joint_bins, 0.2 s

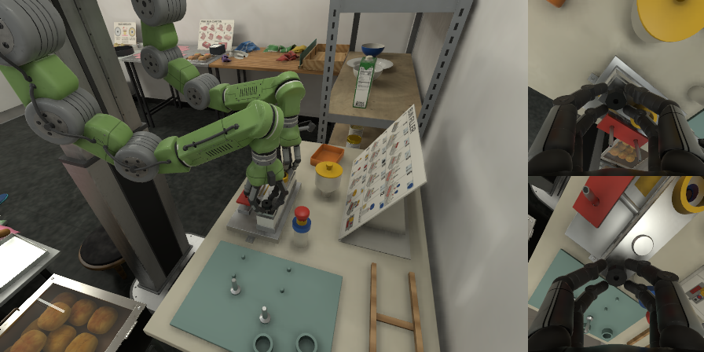R joints -21 1 34 76 121 147 100, 479 -43 121, -1 0 -100, 74 67 -1, 23, tips 18 -20 147, 18 19 147, -18 20 147, -18 -20 147. L joints -7 -17 64 58 131 133 -97, 480 152 122, 0 0 -100, 59 -81 -1, 23, tips 18 20 147, 18 -19 147, -18 -19 147, -18 19 146. Torso joints 791. Camera 682 -530 633, -31 72 -62, 93 35 -5

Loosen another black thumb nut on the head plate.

127 134 112 141 122 133 206 47 128 128 128 128 128 128 128 128 128 128 128 128 128 122 140 118 134 120 49 47 128 128 128 128 128 128 128 128 128 128 128 128 128
